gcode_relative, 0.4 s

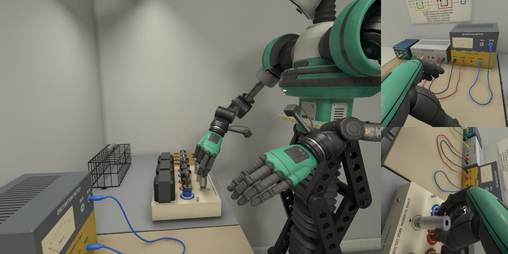R 399 10 131, 37 -13 -92, 34 94 0, 19, tips 15 29 124, 24 64 125, 6 63 125, -10 42 56, -22 42 51. L 340 279 201, 50 -32 -81, -78 -57 -25, 96, tips 15 12 123, 21 -106 124, 4 -106 125, -13 -107 122, -28 -104 102. Base. Camera 507 685 411, -9 -98 -18, -100 10 -1

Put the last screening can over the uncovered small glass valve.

T1 G91 G1 X-0.4 Y0.2 Z-10.2 A0.0 B0.0 C0.0 S4.4
